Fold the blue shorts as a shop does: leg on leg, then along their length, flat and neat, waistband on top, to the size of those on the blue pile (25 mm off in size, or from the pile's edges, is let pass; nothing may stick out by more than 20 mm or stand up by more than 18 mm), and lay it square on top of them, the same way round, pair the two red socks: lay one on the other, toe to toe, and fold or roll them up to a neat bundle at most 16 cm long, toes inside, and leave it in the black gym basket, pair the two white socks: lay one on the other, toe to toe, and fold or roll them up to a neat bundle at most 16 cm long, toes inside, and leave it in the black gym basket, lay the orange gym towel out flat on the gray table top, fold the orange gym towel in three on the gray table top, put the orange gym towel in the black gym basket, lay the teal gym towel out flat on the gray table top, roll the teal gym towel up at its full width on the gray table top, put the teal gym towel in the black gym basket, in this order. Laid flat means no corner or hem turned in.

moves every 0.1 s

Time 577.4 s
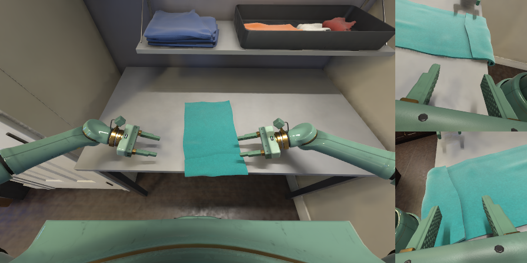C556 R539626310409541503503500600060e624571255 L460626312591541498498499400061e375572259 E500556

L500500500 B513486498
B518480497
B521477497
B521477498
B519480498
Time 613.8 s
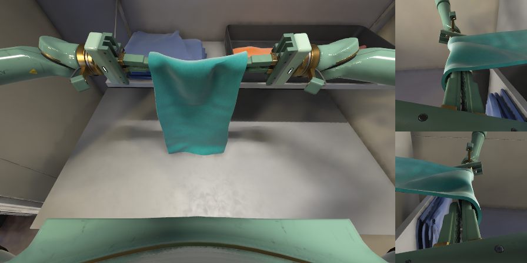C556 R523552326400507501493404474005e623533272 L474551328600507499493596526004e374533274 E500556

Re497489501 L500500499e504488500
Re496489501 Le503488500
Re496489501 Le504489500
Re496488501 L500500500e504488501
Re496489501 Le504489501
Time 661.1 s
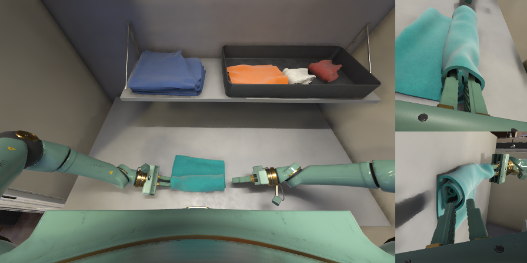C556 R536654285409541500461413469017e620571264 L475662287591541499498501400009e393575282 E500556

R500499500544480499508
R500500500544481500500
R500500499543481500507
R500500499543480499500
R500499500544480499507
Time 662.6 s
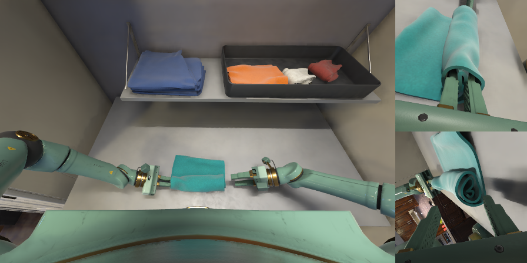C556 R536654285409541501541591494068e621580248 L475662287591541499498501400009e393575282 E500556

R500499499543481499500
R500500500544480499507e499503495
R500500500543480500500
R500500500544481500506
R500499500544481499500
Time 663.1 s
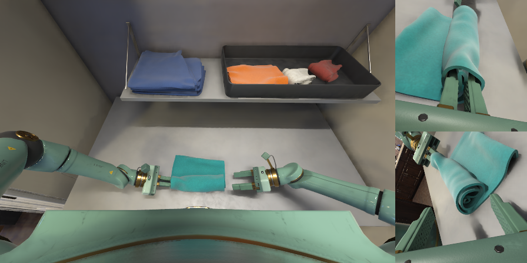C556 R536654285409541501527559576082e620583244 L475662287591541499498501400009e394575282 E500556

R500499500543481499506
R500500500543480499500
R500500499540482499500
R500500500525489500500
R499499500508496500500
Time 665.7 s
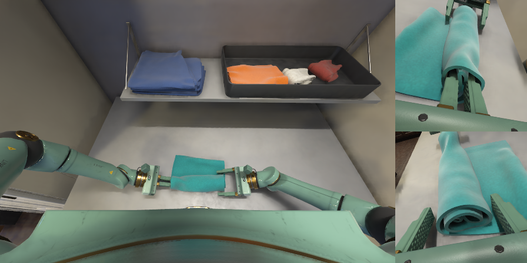C556 R521665285409541501501500600069e608596244 L475662287591541499498501400009e394575282 E500556

hold
R500499499500500500490
hold
R501500499
R501500499500500500490
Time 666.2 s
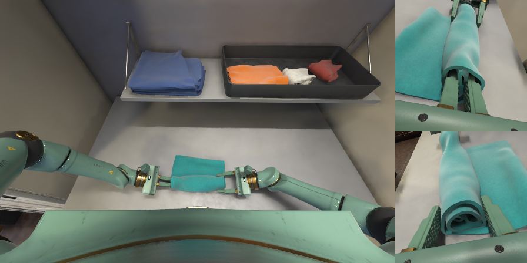C556 R521665284409541501501500600048e608596244 L475662287591541499498501400009e394575282 E500556

R500500499
hold
R500500499
R500500499500500500490
hold
R500499499500500500490
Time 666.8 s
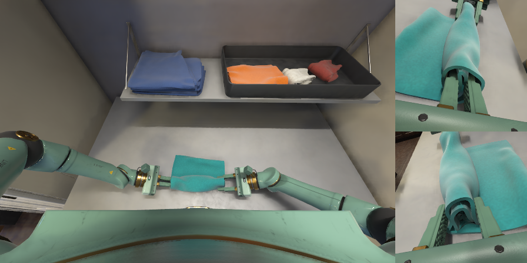C556 R521665284409541501501500600038e608596243 L475662287591541499498501400009e394575282 E500556

R500499498500500500490
hold
hold
R500500500500500500490
R500500499500500500490
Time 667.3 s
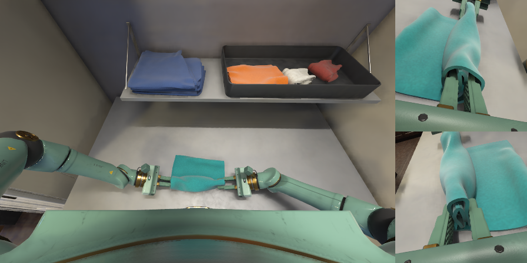C556 R521665284409541501501500600021e609596243 L475662287591541499498501400009e394575282 E500556

R500500499500500500490
R500500499500500500490
R500500499500500500490
hold
R500500500500499500490
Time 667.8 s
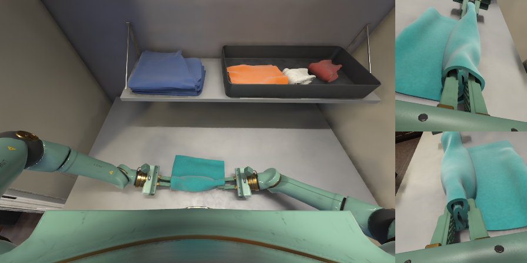C556 R521665283409540501501500600018e609596243 L475662287591541499498501400009e394575282 E500556

hold
hold
hold
R499501500500500500504
Re501498503
R500500500
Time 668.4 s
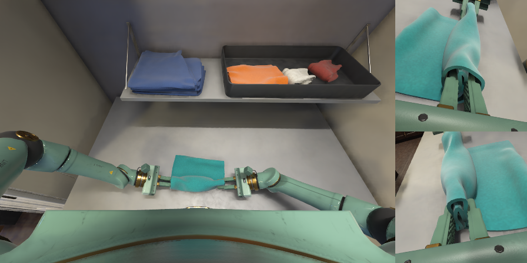C556 R521665283408540500500500600017e609596244 L475662287591541499498501400009e394575282 E500556

hold
hold
hold
L500500500500500500510
L500500500500500500508
hold
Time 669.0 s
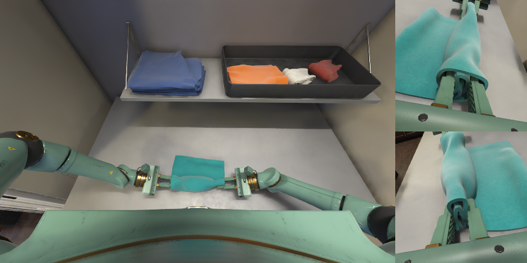C556 R521665283408540500500500600017e609595244 L475662287591541499498502400018e394575282 E500556

L500499499500500500497
hold
L500500500
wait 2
L498500500
L495500500501500500500
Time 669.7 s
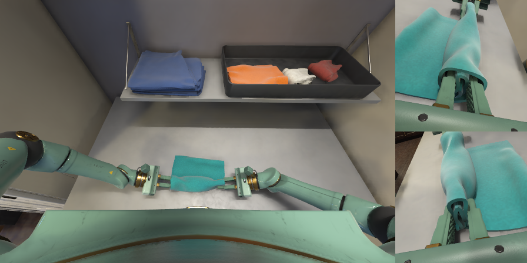C556 R521665283408540500500500600017e609595244 L475662287591541499498502400016e393575282 E500556

L491500500502501500500
L488499500502501500500
L487498500503501500500
L486498500504501500500
L486496500504502500500
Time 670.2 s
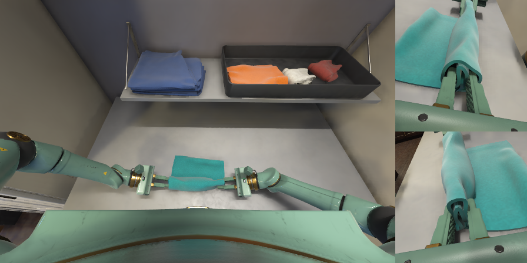C556 R521665283408540500500500600017e609596244 L469662287591541500497507400015e390573280 E500556

L485494500505503500500
L486491500508504500503
L487488500510504500500e489488497
L488485500513505499500
L491485500515507499500
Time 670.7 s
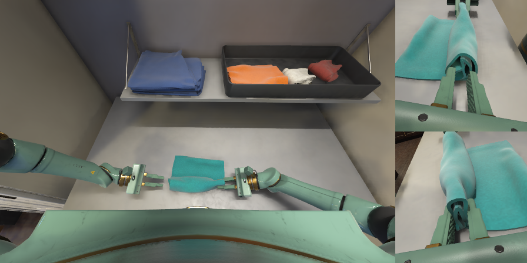C556 R521665283408540500500500600017e609595244 L461656287591541500489524403018e384567278 E500556

L495488500512506500500
L498494500505503500500
hold
hold
hold
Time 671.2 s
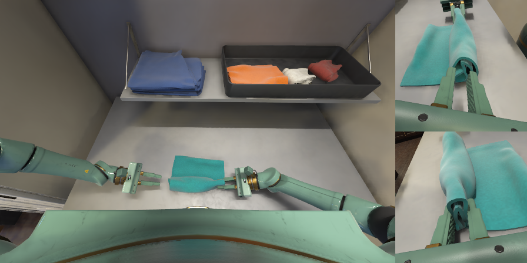C556 R521665283408540500500500600017e609595244 L460653287591541499484534407018e382565277 E500556

L500500499519508500500e494505489
L500500499538516499500
L499500499543519499500e489509479
L499500500543519500500
L500499500543519500500
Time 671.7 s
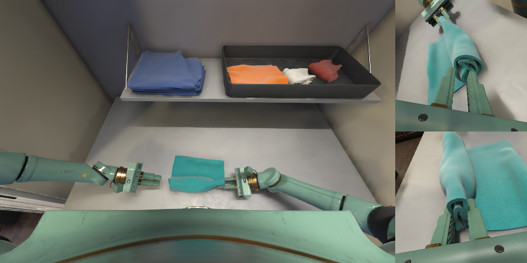C556 R521665283408540500500500600017e609595244 L459653287591540499464580451018e378568269 E500556

L501499500544519500500
L500500500544519499500
L500500500543519499500
L500500500543519500500
L500500499544519500507
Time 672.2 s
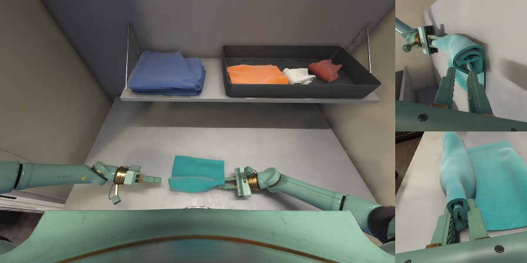C556 R521665283408540500500500600017e609595244 L460653287591541499463584540018e376572263 E500556

L500499499543519499500
L500499500543519499506
L500500500544519500500
L500500500544519500505
L500500500544519499500
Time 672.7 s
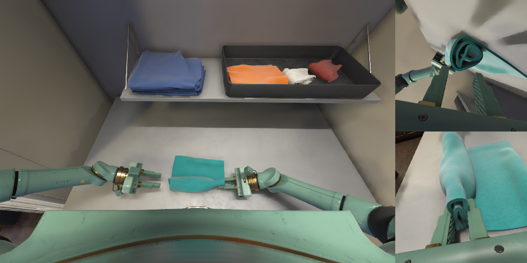C556 R521665283408540500500500600017e609595244 L460653287591541499492522597036e375574257 E500556

L499500500544519499506
L499500499544519500500
L500499500543519500506
L501500500543519499500
L501500500544519499506
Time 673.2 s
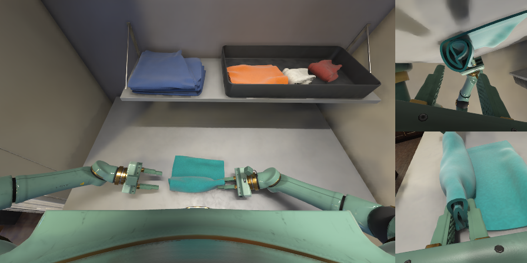C556 R521665283408540500500500600017e609595244 L460653287591541499527442577048e375577252 E500556

L500500500544519499500
L500500499543519500505
L500500499543519500500
L500499500543519499506
L500499500543519499500e501503495
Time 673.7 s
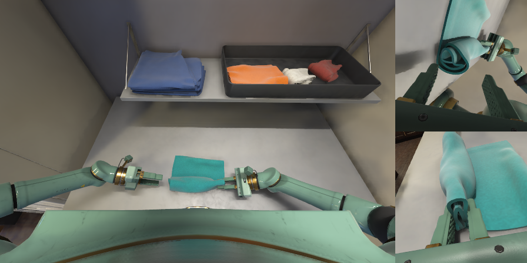C556 R521665283408540500500500600017e609595244 L460653287591541499541409497065e375580248 E500556

L500500500544519499506
L500500500544519499500
L500500500544519499505
L500499500544519499500
L500500500543519500506
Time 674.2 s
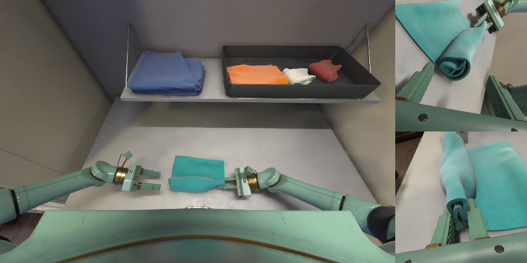C556 R521665283408540500500500600017e609596244 L459653287591540499523447418076e376583244 E500556

L501500500543519500500
L501500500541518499500
L500499500525511499500
hold
L500500500
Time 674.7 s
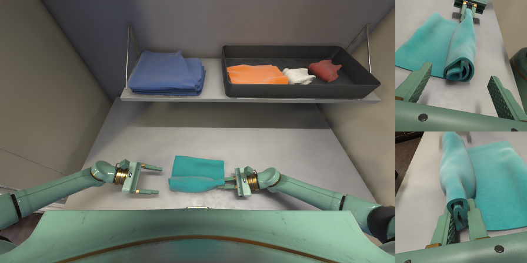C556 R521665283408540500500500600017e609595244 L460653287591540499499500400082e377584242 E500556

hold
L501500500500500500500
L503502499
L507505499
L509507499
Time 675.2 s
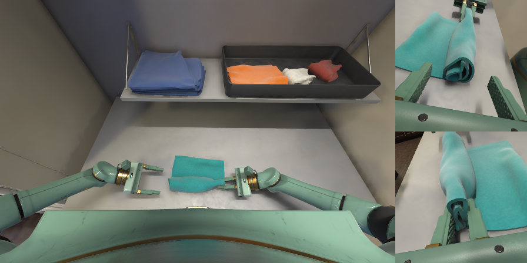C556 R521665283408540500500500600017e609596244 L461654287592540499499500400082e378586242 E500556

L511508499500500501497
L513509499500500501497
L514510500
L514510500
L514509500
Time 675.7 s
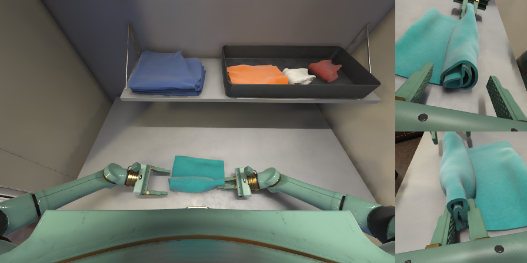C556 R521665283408540500500500600017e609595244 L468660286591541499499500400079e383591244 E500556

L513508500
L513508499e508507505
L510507499e507505504
L508505500e506505502
L505503500e503503501
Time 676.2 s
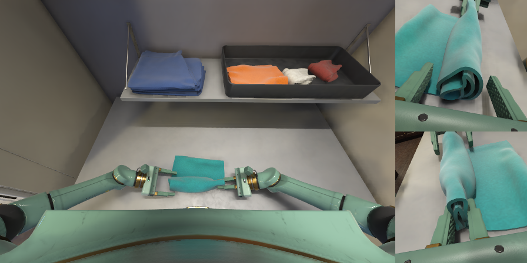C556 R521665283408540500500500600017e609596244 L475664286591541499499500400079e387595245 E500556

Le501501501
hold
hold
L499500500500500500490
L499500500500500499479
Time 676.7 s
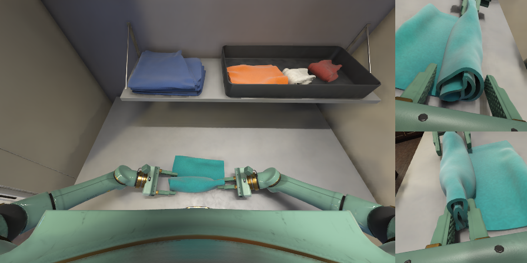C556 R521665283408540500500500600017e609595244 L475664286591541499499500400058e387595246 E500556

hold
L500499499500500500490
L500499498
L500500498
hold
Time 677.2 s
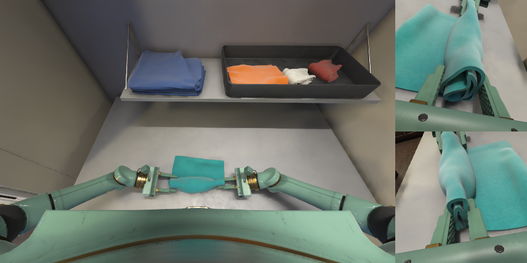C556 R521665283408540500500500600017e609595244 L475664286591541499499500400048e387595245 E500556

L500500499500500500490
hold
hold
hold
L500500499500500500490
L500500499500500500490
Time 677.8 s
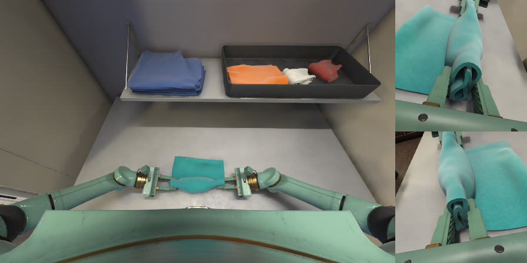C556 R521665283408540500500500600017e609595244 L475664286591540499499500400030e387595245 E500556

hold
L500500499500500500490
L500500499500500500490
hold
hold
L499500500500500500490
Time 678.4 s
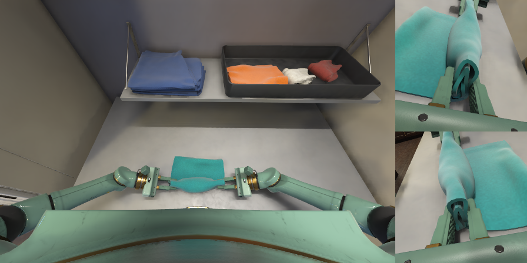C556 R521665283408540500500500600017e609595244 L475664285592540499499500400022e387595245 E500556

hold
hold
hold
hold
L500500500500500501493
hold
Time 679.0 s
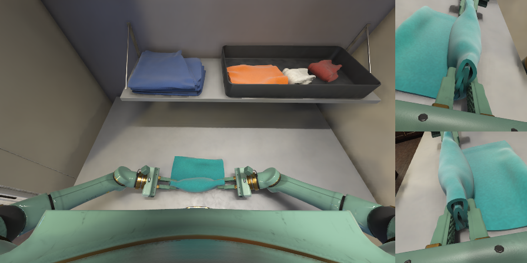C556 R521665283408540500500500600017e609595244 L475664285591541499499500400017e387595245 E500556

hold
hold
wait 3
R500492503500501502500 L500491503501499497500
R500484506500501504500 L500483506501499495500
R499481507499500505500 L501481507499500494500
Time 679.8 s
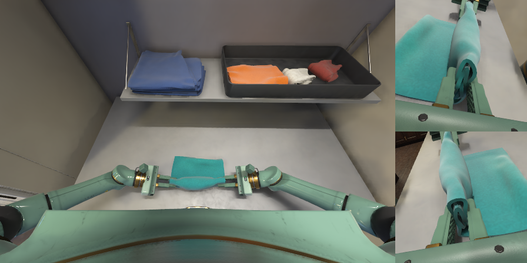C556 R521660285407537501501501600017e610595244 L475659287593537500500500400017e386594245 E500556

R499480507498500506500 L501480508498499493500
R500481508495502506500 L500482508495498494500
R500483508491503506500 L500483508491498495500
R500484508489503506500 L501483509489497494500
R500484509489503506500 L500484510489497494500
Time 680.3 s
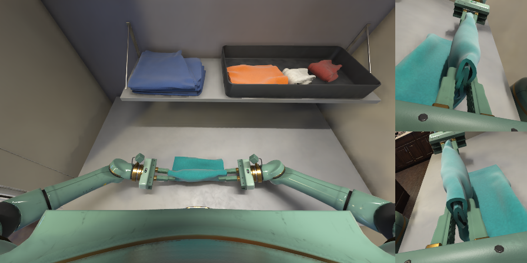C556 R520651290404527500505515599017e611593245 L475650292597526499503486401016e385593246 E500556

R500484510488503506500 L500485510488497494500
R500485509487503506500 L500485509487497495500
R500487509487503506500 L500487508486496495500
R500488509486503505500 L500489508486496496500
R500490508484503503500 L500490508485497497500
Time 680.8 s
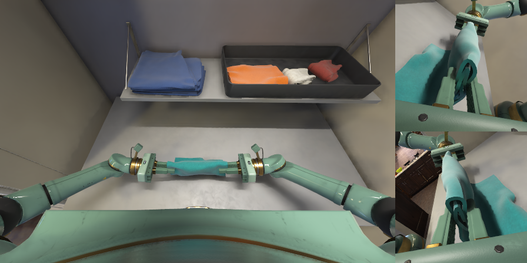C556 R520644295402518500507540591017e611592248 L475643297599517500507461408016e385592249 E500556

R501491507483503502500 L499490508483498498500
R501491507483502502500 L499491508483498499500
R500491507483502502500 L500491508483498499500
R500491507482503502500 L500491507482497499500
R500492507482503502500 L500492507482497499500
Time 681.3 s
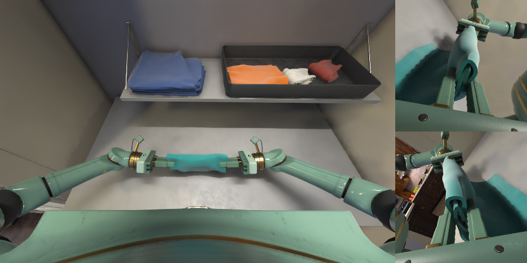C556 R520639299401515500510568573017e611591252 L475638301599515499509433427016e385590252 E500556

R500492507482503502500 L500493507482497498500
R500493507481503501500 L499494507481497498500
R501493507481502501500 L500493506481498499500
R501494506481502502500 L500494506481498499500
R500495506481503502500 L500495506481497499500e499495508
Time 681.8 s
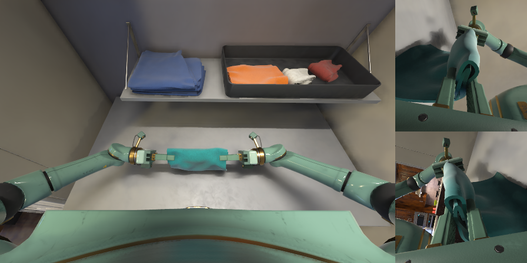C556 R520636303401512500511589544017e611589255 L476635305599512499510411455016e385589256 E500556

R500495505481503502500 L500495506481497499500
R500496505481503501500 L499496506481498500500
R501496505482502500500 L499497505482498500500
R501496505482502500500 L499496505482498500500
R501497505482502501500 L499496504482498500500
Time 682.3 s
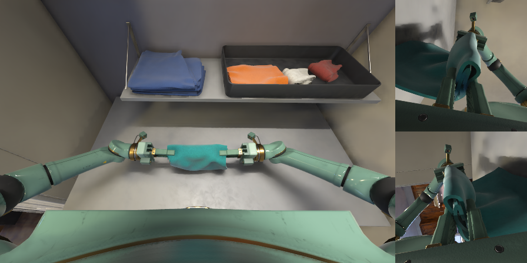C556 R520633305401511500511599510016e611587258 L475632308599511499511401489016e385586259 E500556

R501497505482502501500 L499497504481498500500
R500497505482502500500 L500497504482498500500
R500497504482502500500e501494508 L500497505483498500500
R501497504483502500500 L499498504483498501500
R501498503484502500500 L499498503484498501500
